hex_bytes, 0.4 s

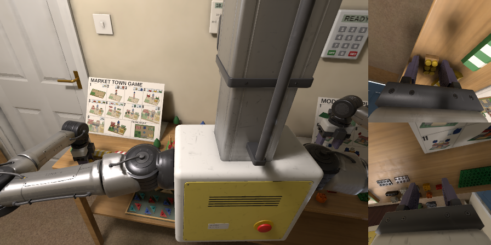R 595 528 637, 0 100 0, 99 0 -17, 51. L -427 657 648, 0 100 0, -14 0 99, 46. Base. Camera 676, 1 56 83, 100 -1 0

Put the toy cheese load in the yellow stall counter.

80080080080080080073C7FF7FC837800800800CFF800800800
